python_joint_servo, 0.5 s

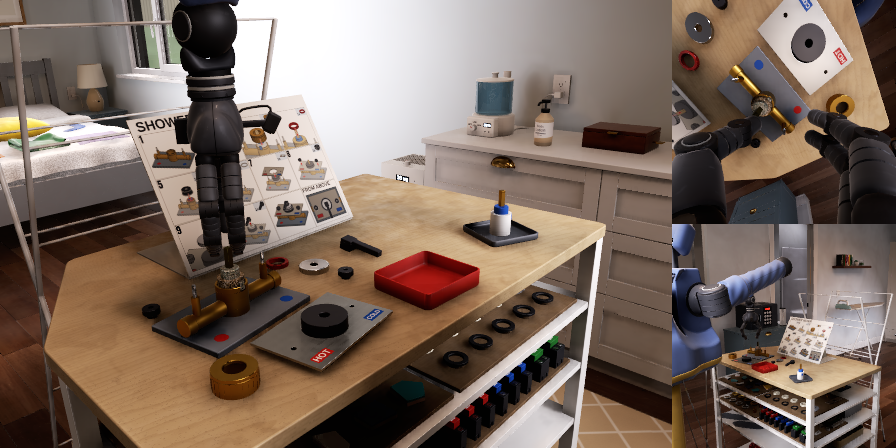R joints 106 4 -112 87 -70 17 41, 755 143 156, 1 0 -100, -67 75 0, 59, tips 0 -42 177, 15 40 178, -15 40 178. Torso joints 742. Camera 233 694 420, 50 -80 -33, -85 -52 -4
arm.servo_j([1.844, 0.068, -1.959, 1.510, -1.218, 0.302, 0.712])
arm.gripper.move(0.059)
arm.move_thumb(0.000, -0.042, 0.177)
arm.move_index(0.015, 0.040, 0.178)
arm.move_middle(-0.015, 0.040, 0.178)
torso.move(0.742)

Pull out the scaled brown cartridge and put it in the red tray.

arm.servo_j([1.805, 0.109, -1.961, 1.464, -1.233, 0.281, 1.385])
arm.move_thumb(0.000, -0.041, 0.177)
arm.move_index(0.015, 0.041, 0.178)
